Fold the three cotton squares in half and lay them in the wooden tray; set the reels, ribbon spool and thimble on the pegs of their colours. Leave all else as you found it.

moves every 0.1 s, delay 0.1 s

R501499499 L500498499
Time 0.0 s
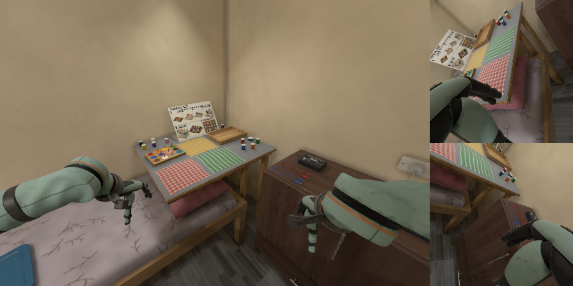C527 R548588311500600500524500597081t513490603i518589604m503590605e611534258 L439594336500600500477500403081t513510603i518411604m503410605e373561271 E514518

L500498499 E496510
E485535
E471567
E460593
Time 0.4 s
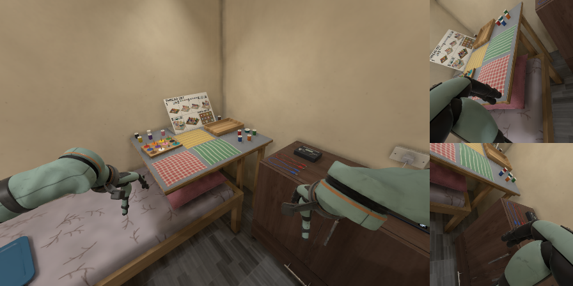C534 R543584315500600500518500598081t513490603i518589604m503590605e609531265 L433591334500600500482500402081t513510603i518411604m503410605e370558265 E510526

E457601
E462588
E475558
hold
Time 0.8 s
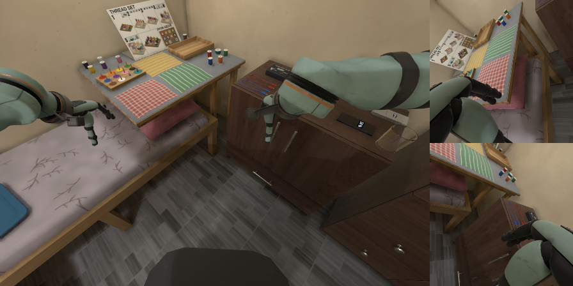C555 R529576325500600500503500600081t513490603i518589604m503590605e601523286 L417583327500600500497500400081t513510603i518411604m503410605e366550249 E502546

hold
hold
hold
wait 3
B503499503
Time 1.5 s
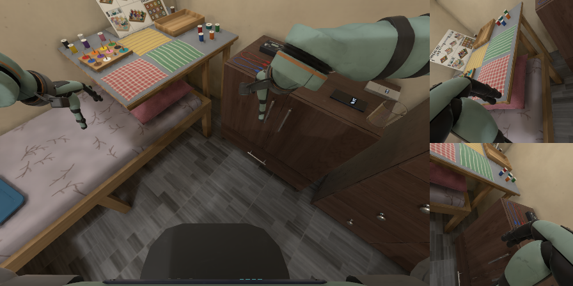C558 R526575327500600500500500600081t513490603i518589604m503590605e600521290 L414581326500600500500500400081t513510603i518411604m503410605e365549247 E500550

B509496509
R501499500 B517493515
B524491522
B531489529
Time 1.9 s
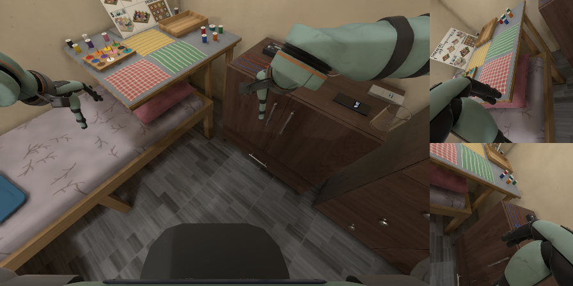C558 R526575328500600500500500600081t513490603i518589604m503590605e600522292 L414581326500600500500500400081t513510603i518411604m503410605e366549249 E500550

B537487534
B543485539
B548483545
B553481550
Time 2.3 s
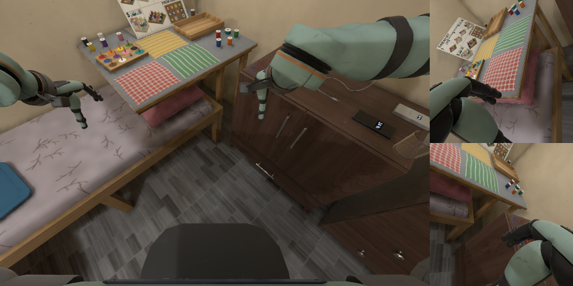C558 R526575327500600500500500600081t513490603i518589604m503590605e599522295 L414581326500600500500500400081t513510603i518411604m503410605e366549248 E500550

B557480553
B561479556
B564479558
B565478560
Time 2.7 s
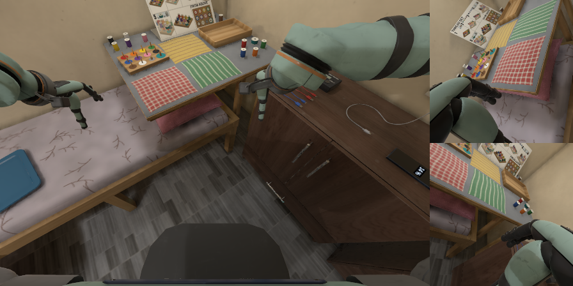C558 R526575327500600500500500600081t513490603i518589604m503590605e599521296 L414581326500600500500500400081t513510603i518411604m503410605e365549248 E500550

B566478561
B567478561
B566478561
B564478560
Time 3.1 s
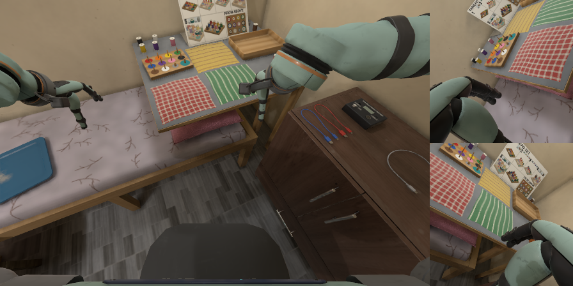C558 R526575327500600500500500600081t513490603i518589604m503590605e599521296 L414581326500600500500500400081t513510603i518411604m503410605e365549247 E500550

B562479557
B559480554
B555481551
B551482547
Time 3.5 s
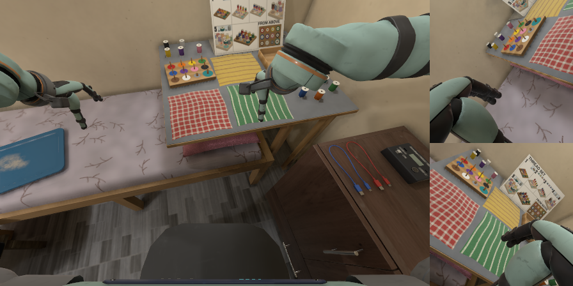C559 R526575326500600500500500600081t513490603i518589604m503590605e599521294 L414581325500600500500500400081t513510603i518411604m503410605e365549247 E500550

B546484542
B540486537
B533488532
B527490525
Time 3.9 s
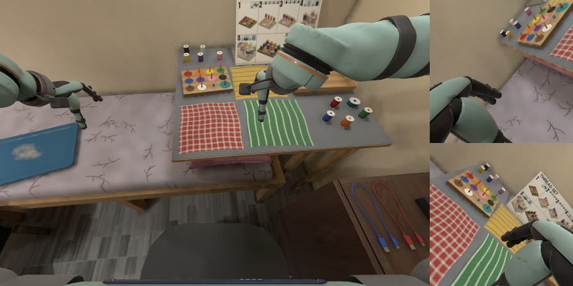C559 R526575326500600499500501600081t513490603i518589604m503590605e599521291 L414581325500600500500500400081t513510603i518411604m503410605e365548246 E500550

B520492519
B513495512
B506498505
hold
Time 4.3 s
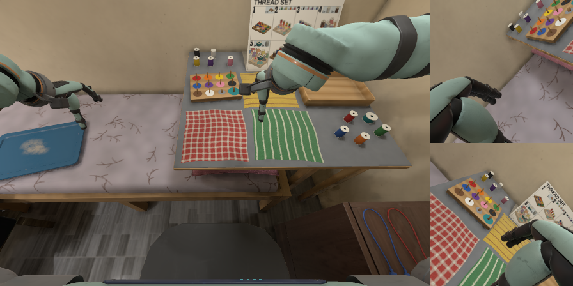C559 R526575326500600500500500600081t513490603i518589604m503590605e599521289 L414581325500600500500500400081t513510603i518411604m503410605e364548246 E500550

hold
hold
hold
hold
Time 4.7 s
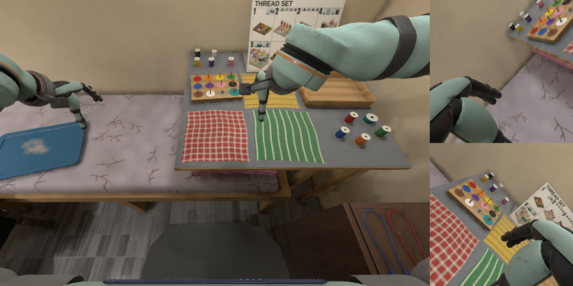C558 R526575327500600500500500600081t513490603i518589604m503590605e600521290 L414581326500600500500500400081t513510603i518411604m503410605e365549247 E500550

hold
hold
hold
hold
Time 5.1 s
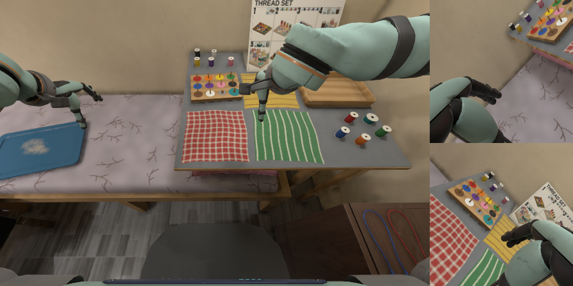C559 R526575327500600500500500600081t513490603i518589604m503590605e600521290 L414581326500600500500500400081t513510603i518411604m503410605e365549247 E500550

R499500498499501502500
R495503496496502505500e500502501
R489506492493503510500e499504503
R484508488490506515500e498507503
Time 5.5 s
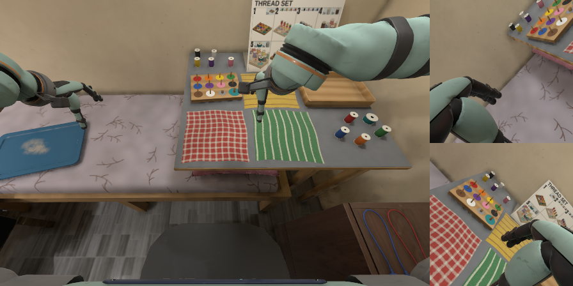C558 R524576326494600496502504600081t513490603i518589604m503590605e600522290 L414581326500600500500500400081t513510603i518411604m503410605e365549247 E500550

R479510485486508519500e499508503
R473509482481511523500e497508504
R469506479476515526500e499510504
R465502477471520530500e499512504
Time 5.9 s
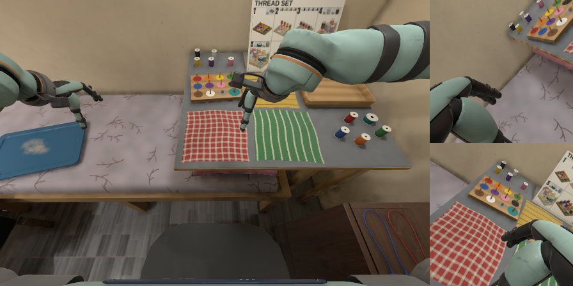C558 R512580318463590475512531594081t513490603i518589604m503590605e599526292 L414581326500600500500500400081t513510603i518411604m503410605e365549247 E500550

R461495478466524533500e499513504
R460488481460529534500e500515504
R460480487454534535500e499517504
R463474496447537536500e499519504
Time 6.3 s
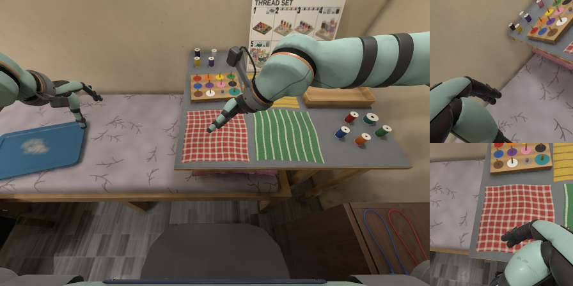C559 R493576309416541464515581556081t513490603i518589604m503590605e598531294 L414581326500600500500500400081t513510603i518411604m503410605e365549247 E500550

R469469508441540535500e500519503
R477469523435543534500e499521503
R486473536430544534500e498522503
R497483547427544535500
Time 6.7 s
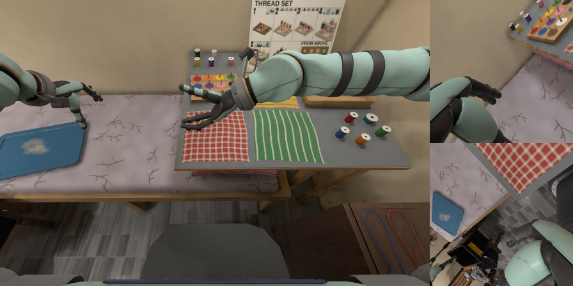C558 R480562318404479520474591468081t513490603i518589604m503590605e597539295 L414581326500600500500500400081t513510603i518411604m503410605e365549247 E500550

R508495554425544535500
R518507556427544536500
R526515553432543536500e498522500
R532521545438542535500e498518500
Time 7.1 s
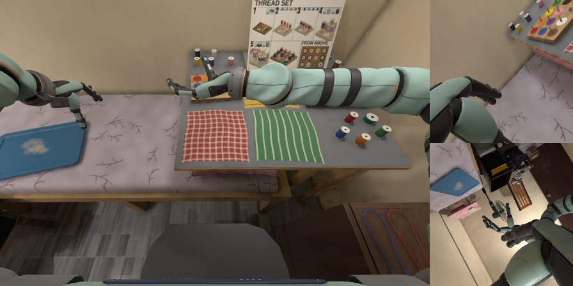C559 R484561341445498583417514445081t513490603i518589604m503590605e596545296 L414581326500600500500500400081t513510603i518411604m503410605e365549247 E500550

R535525535445542532500e498515500
R536531525450541528500e498514500
R536535514455539524500e497512500
R535537504459538520500e497511500
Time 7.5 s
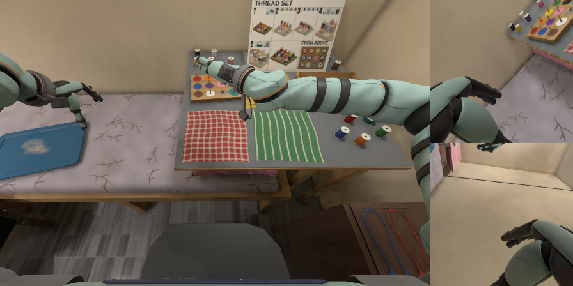C558 R501577358489564576420449532081t513490603i518589604m503590605e596553295 L414581326500600500500500400081t513510603i518411604m503410605e365549247 E500550

R532535496463536517500e497510500
R529533489467533513500e497509500
R525529485472529509500
R521525483476525505500
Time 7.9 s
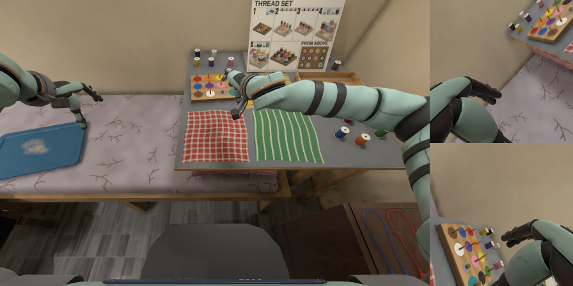C558 R515594355499594535463468587081t513490603i518589604m503590605e595558295 L414581326500600500500500400081t513510603i518411604m503410605e365549247 E500550

R518520483480521503500
R514515484484517502500
R511510486487513501500e497504501
R508506489491509500500e498505500
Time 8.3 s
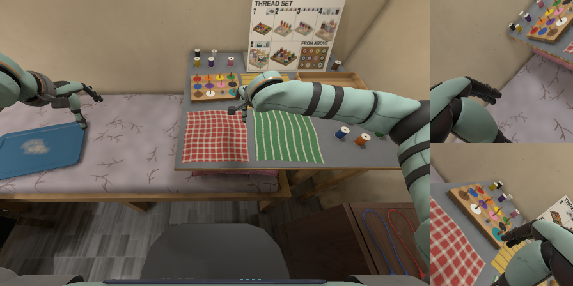C558 R522603347500600507492493599081t513490603i518589604m503590605e595559295 L414581326500600500500500400081t513510603i518411604m503410605e365549247 E500550

R505503493495506500500e498503501
R503500496e498501501
hold
R501498499499500500500
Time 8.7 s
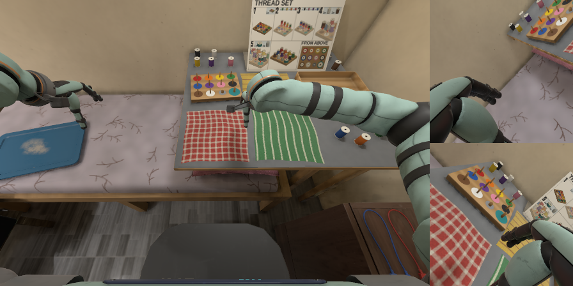C559 R523604344500600501500499600081t513490603i518589604m503590605e595560295 L414581325500600500500500400081t513510603i518411604m503410605e365548247 E500550

hold
Rt500501500i500499500m500499500 Lt500499500i500501500m500501500
Rt500506501i500494501m500493500 L510499502t500494501i500506501m500507500
R501499499t500511501i500489501m500488500 L523500505t500489501i500511501m500512500
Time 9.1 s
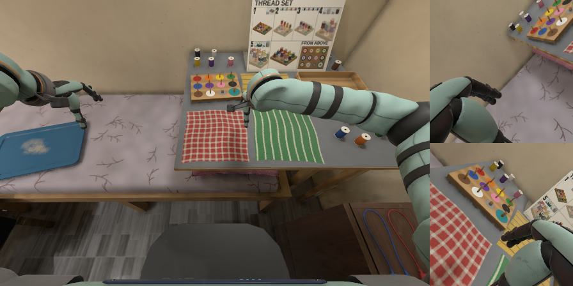C558 R523604344500600500500500600081t513490603i518588605m503589605e595559295 L415581326500600500500500400081t513509604i518412605m503411605e365549249 E500550

R501501499t500515501i500486501m500488500 L536502509t500485501i500514501m500512500
R501502499t500512500i500489500m500488500 L546505513t500488500i500511500m500512500
R501503499t500507500i500496500m500498500 L550509514t500493500i500504500m500502500
R501504499t500501500i500501500m500499500 L548511512t500499500i500499500m500501500e530525544
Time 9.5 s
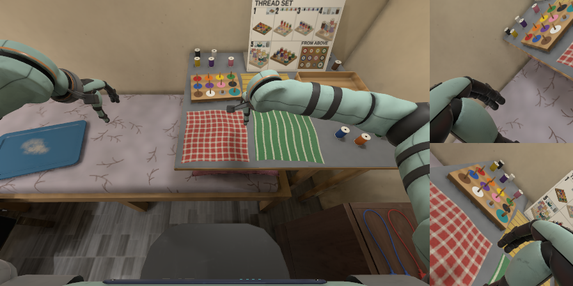C559 R523605344500600500500500600055t513505605i518573606m504574605e595560295 L431584331500600500500500400055t513494605i518427606m504426605e374557267 E500550

R501505498t500504500i500499500m500499500 L544514511t500496500i500501500m500501500
R501506498t501517498i500489499m500493499 L541516510t501483498i500511499m500507499
R500507498t500501500i500498500m500497500 L538518509t500499500i500502500m500503500
R500508499i500501500m500498500 L535521509i500499500m500502500
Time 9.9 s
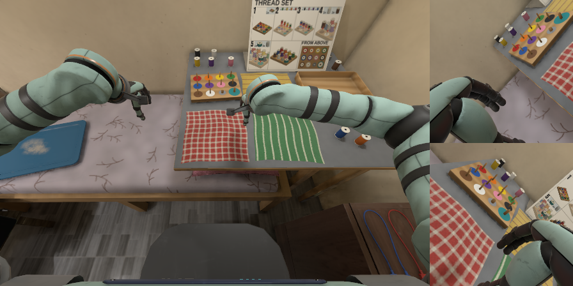C559 R524608344500600500500500600048t513511604i518570605m504573605e594562294 L448590335500600500500500400047t513489604i518430605m504428605e383564278 E500550

R500509499m500501500 L532523508m500499500
R501510499 L528524507
R501510499 L525525506
R500511498 L522526505
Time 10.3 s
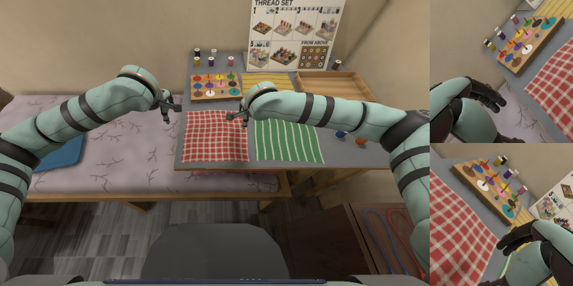C559 R524613344500600500500500600050t513508605i518571605m504571605e594565293 L464602340499600500500500400050t513492605i518429605m504429605e398574287 E500550

R500514498 L518529505
R500516499 L516532504
R499517499 L512533503
R500517499 L508532502
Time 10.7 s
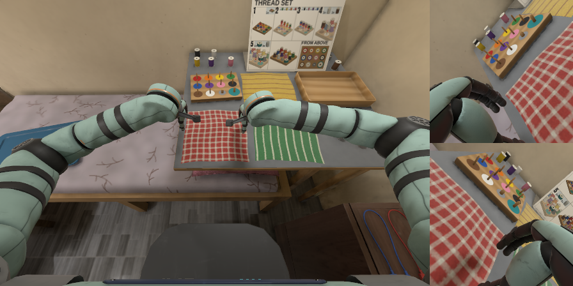C559 R523620344500600499500501600051t513508605i518571605m504571605e593570292 L472615343500600500500500400051t513492605i518429605m504429605e405582287 E500550

R500514499 L505526501
R500511499 L503519500501499500500
R500506499 L501511499
hold
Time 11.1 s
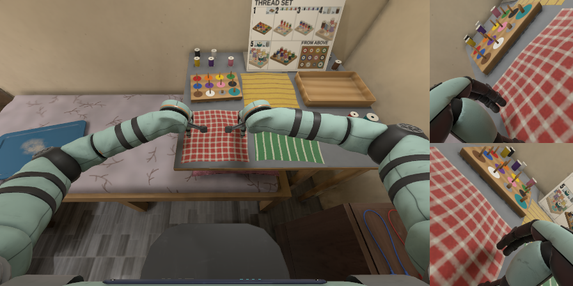C559 R523627344500600499500501600051t513508605i518571605m504571605e592573291 L474626343500600500501500400051t513492605i518429605m504429605e408587285 E500550

L500499499
hold
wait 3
R500497498 L499497498
hold
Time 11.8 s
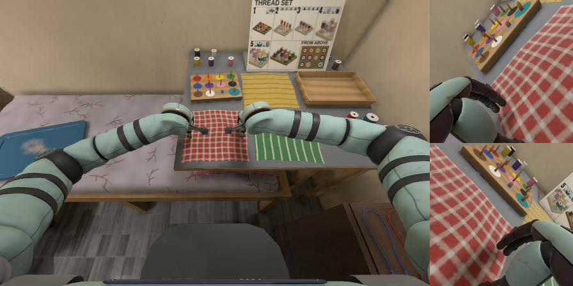C559 R524627344500600500500500600051t513508605i518571605m504571605e593573291 L474627343500600500501500400051t513492605i518429605m504429605e407587285 E500550

L500498499
R500498499
hold
R500499499 L500499499
R499502500 L500502499
R499504500501499499500 L499504500499500499500
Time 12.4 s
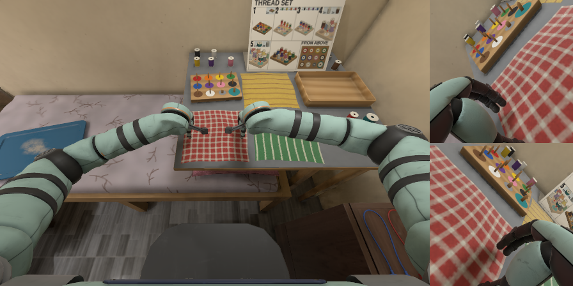C559 R524626344500600500500500600051t513508605i518571605m504571605e593573291 L474626343500600500501500400051t513492605i518429605m504429605e407587285 E500550

R500504500 L499505500
R500504500500500500500 L499505500
R499503499 L500503500
R499502499 L501501499
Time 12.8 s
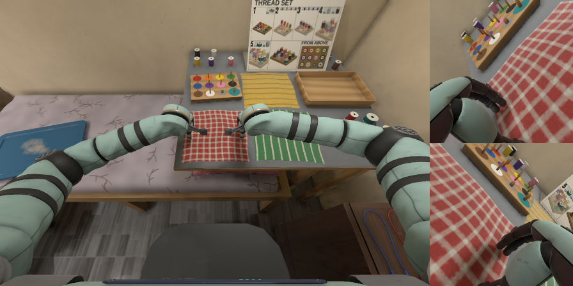C559 R523629344500600500499500600051t513508605i518571605m504571605e592574291 L474629344500600499501499400051t513492605i518429605m504429605e408588285 E500550

R500501499 L500501499
L500501499
R500500499 L500501499
R500501499 L500501499
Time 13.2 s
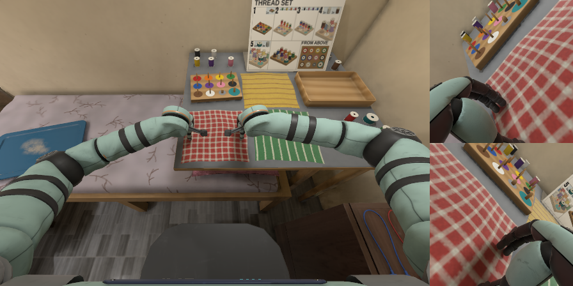C559 R523630344500600500499500600051t513508605i518571605m504571605e592575291 L474631344501600499501499400051t513492605i518429605m504429605e408588284 E500550

R500501499 L500501499
R500501499 L500501499
R500501499 L500501499
R500501499 Lm500500501
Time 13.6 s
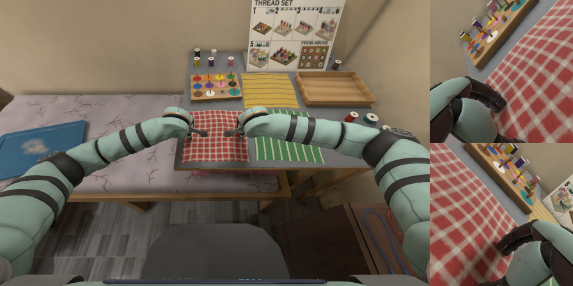C559 R523631344500600500499500600051t513508605i518571605m504571605e591575291 L474631344501600500501500400051t513492605i518429605m504429605e408589284 E500550

R500502499 L500502499
R500503499
R500502499
Rt500499500 Lt500501500
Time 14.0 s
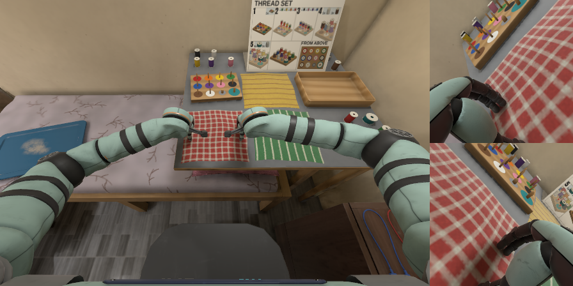C558 R523632345500600500499500600051t513508604i518571605m504571605e591575291 L474631344500600500501500400051t513492605i518429605m503429605e408589285 E500550

L500501499
Rm500499501
hold
Rt500499500
R500502499t500504500i500496500m500496500 Lt500497500i500504500m500504500
Rt500505500i500495500m500495500 Lt500495500i500505500m500505500
L500502499
R500501499i500495500m500495500 Li500505500m500505500
Ri500495500m500495500 Lt500496500i500505500m500500501
Rt500505500i500495500m500495500 L500501498
Rt500505500i500495500m500495500 Lt500495500i500505500
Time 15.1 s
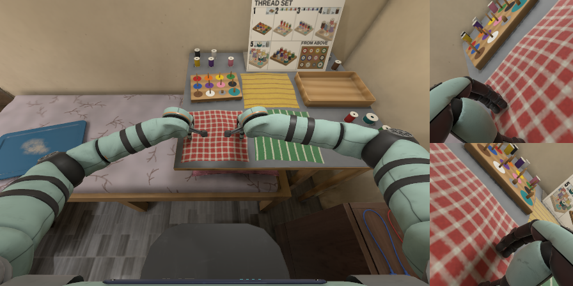C558 R523631345500600500499500600045t513509605i518567606m503567605e591575291 L474631344500600500501500400044t513489605i518434606m503430605e408589285 E500550

R500502498i500495500m500495500 Lt500496500i500506500
Rt500505500i500495500m500495500 Lt500496500i500506500
Ri500494500m500495500 Lt500496500i500506500
Rt500505500m500495500 L500502499t500496500i500506500m500501500
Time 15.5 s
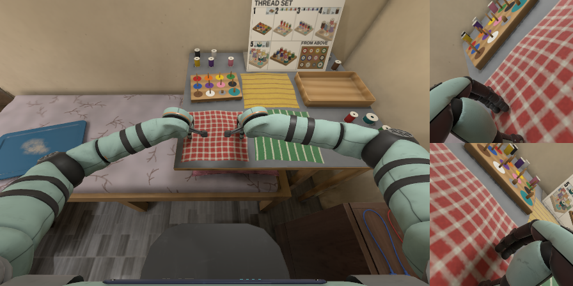C558 R523631345500600501499499600041t512511605i517565606m503564606e591576291 L474631344500600500501500400037t513485605i518441606m503429606e408589285 E500550

R500501498t500505500i500493500m500494500 Lt500496500i500506500
Rt500505500i500498500m500494500 Lt500495500i500507500
R500502498t500505500m500494500 Lt500495500i500503500
Rt500505500m500498499 L500501498t500495500i500502499
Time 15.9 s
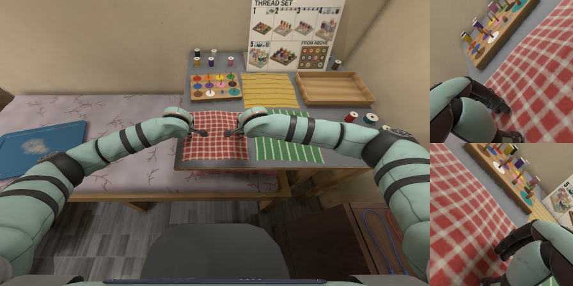C558 R523631345500600501499499600034t512515605i517563606m503561606e591575291 L474631344501600500501500400031t513480605i518443607m503430606e408589285 E500550

Rt500505499i500500499 Lt500495500
Rt500506499 Lt500495500
Rt500506500m500499500 Lt500495500
R501501500t500505500 L500501499t500494500
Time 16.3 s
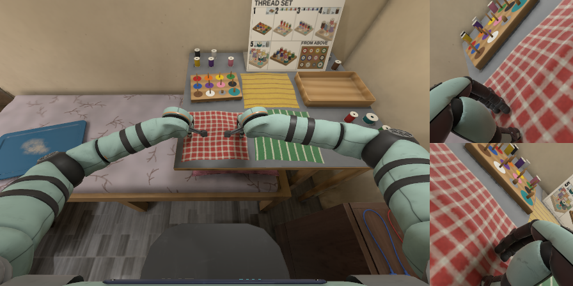C558 R523631345500600500499500600031t512518605i517563605m503561605e591576291 L474631344501600500501500400027t513476605i518444605m503429606e408589285 E500550

Rt501502500i500499500 L500502500t500494500
Rt502518495i500488498m500493498 L500502500t500493499
R500502500t503532487i500479494m500488496 Lt501487496i500507498m500504499
Rt504538482i499476491m501486495 Lt503473488i499517494m500510498
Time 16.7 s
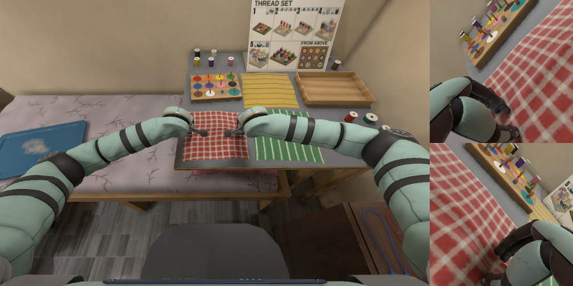C558 R523632345500600500499500600008t514533601i517552603m503555604e591576291 L474631344501600499500499400023t512474605i518446605m503430605e408589285 E500550

R500501500t503525486i499483493m501489496 L499501501t505462478i499524489m500514496
R500500499t503520489i500485494m500491497 Lt505470481m500513497
Ri501484494 Lt504477485i499519490
R500501499t504521488i501483493m500492497 L501500499t505483489i499517492
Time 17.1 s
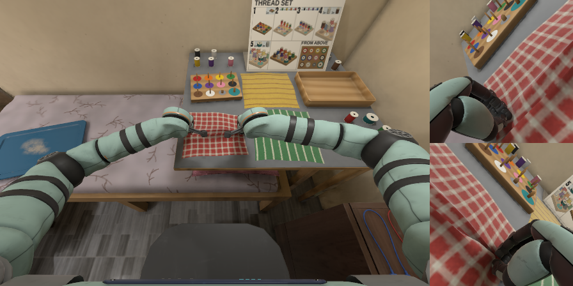C559 R523632345500600500499500600000t514539599i517550603m503549603e591576291 L474632344501600499501499400000t511449595i518459600m503444602e408589285 E500550

R500502499t503522488i499481492m501491497 Lt502521509i500488505m500493503
R500499499i497480491m501490496 L499498500t502516510i500492506m500500503
Rt501522487m500488495 Lt502513508
Rt502523486i495479490 Lt503506505i500500502m500502502
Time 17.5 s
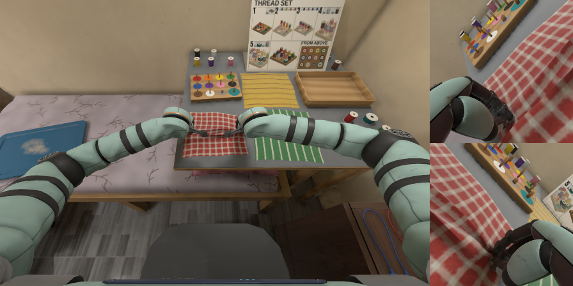C558 R523632345500600500499500600000t514540600i519550604m504548604e591576291 L474631344501600500501500400001t511462603i518454605m504443605e408589285 E500550

Ri498478489m500489495 L500500499t502498501i500503500m500504500
Ri498477489 Lt501496500i500504500m500505500
Rt504523486m501489495 Lt501499500i500502500m500509500
R500498499 L500498499t502515499i500490499m500502500
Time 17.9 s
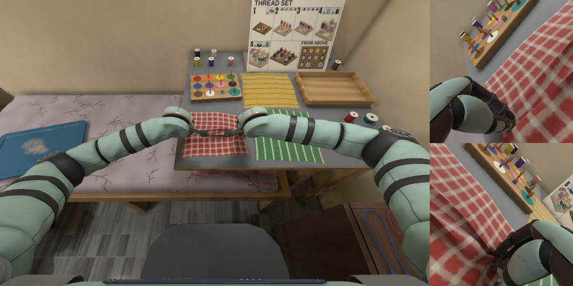C558 R523631345500600500499500600000t513540600i517551605m503547604e591576291 L474631344501600500501500400000t511462605i518455606m504448605e408589285 E500550

R501496499t504524485i499476488 L500495499t502518499i500482499m500493500
R501492499m502489494 L500490500t502524498i499477498m500485500
R500488499t504525485i499475488 L500486500t500521500i500481500m500483500
R500488498 L500486499t500519500i500484500m500482500
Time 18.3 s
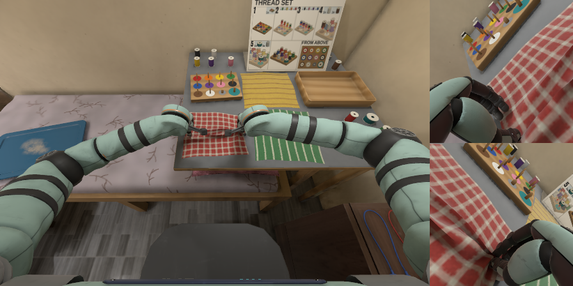C559 R523629344500600500499500600000t514540600i518551605m506547605e592574291 L474628344501600499501499400037t513485604i517434605m504437605e408587285 E500550

R500490498t503525484m498488494 L500488499500500501500t499518501i500485501m500482500
R500492499i498474487 L500490499t500517500i500484500m500482500
R500494499 L500493499t500514499m500485500
R500496499t504526483m501488493 L500495499t500508498i500493498
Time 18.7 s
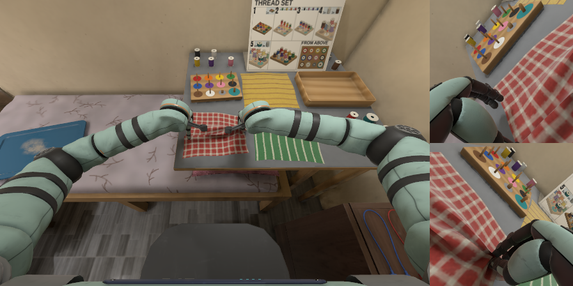C559 R523626344500600500499500600000t514541601i518551606m502545604e592573291 L474624344500600499501499400080t513507604i518414605m503414606e408586286 E500550

Ri498473486 Li500497499
hold
L500499499t500501500
hold
L501500500t500491501i500507501m500504499
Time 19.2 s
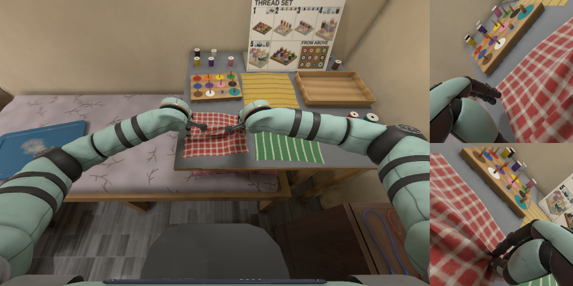C559 R523625344500600500499500600000t514541601i518551606m502545604e593573291 L474624344500600499501499400081t513511603i518411604m503411606e408586286 E500550

L502502500501500500500i500508501m500509499
L503503500i500507501m500511500
L504504500t500495500i500505500m500506500
L504504500i500502500m500501500
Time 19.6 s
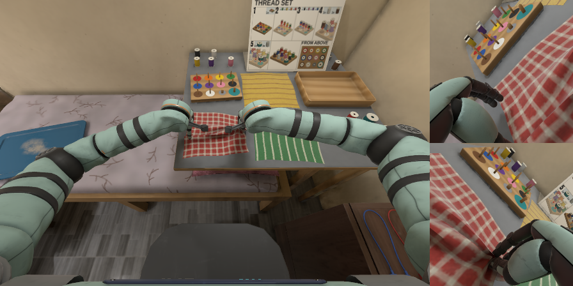C559 R523625344500600500499500600000t514541601i518551606m502545604e592573291 L475625345500600500501500400069t513501604i518419605m503420605e409587286 E500550

L504505500t500487501i500508501m500503500
L503505499t500499500i500501500m500501500
L502504499t500502500m500501500
hold
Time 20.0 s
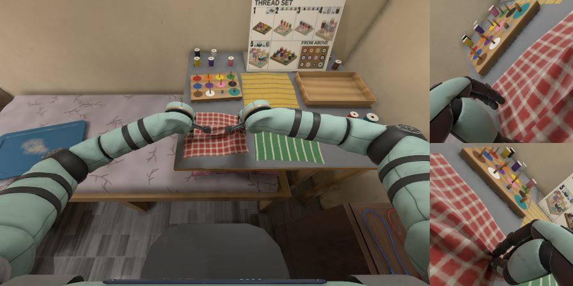C559 R523625344500600500499500600000t514541601i518551606m502545604e592573291 L476628345500600500501500400059t513495605i518424606m504422605e410588286 E500550

L500500499
L500500499
L500501499
L500501499
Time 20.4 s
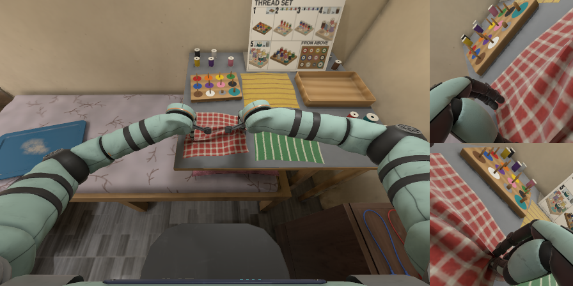C559 R523625344500600500499500600000t514541601i518551606m502545604e592573291 L477629345500600500501500400064t513499605i518422605m504422605e411588286 E500550

L500501499
hold
L500500499
L500500499
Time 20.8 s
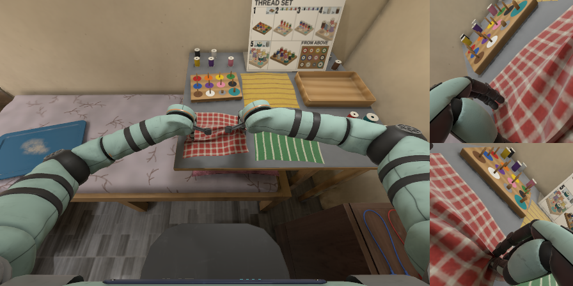C559 R523625344500600500499500600000t514541601i518551606m502545604e592573291 L477630345500600500501500400064t513499605i518422605m504422605e411589286 E500550

L499501499
L499501499
L500501499
L500501499
